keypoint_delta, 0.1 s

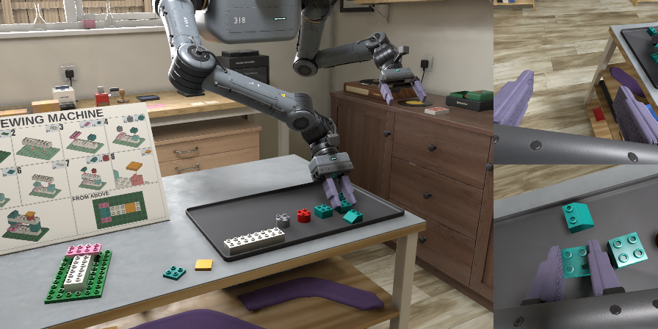R 222 444 1006, 23 72 -65, -94 0 -34, 31. L 489 269 1392, 10 51 -85, -100 5 -8, 94. Base. Camera 471, -1 32 95, 100 3 0

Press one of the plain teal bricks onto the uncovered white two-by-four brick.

R500497500471500490529500510 L500500500 B500500500
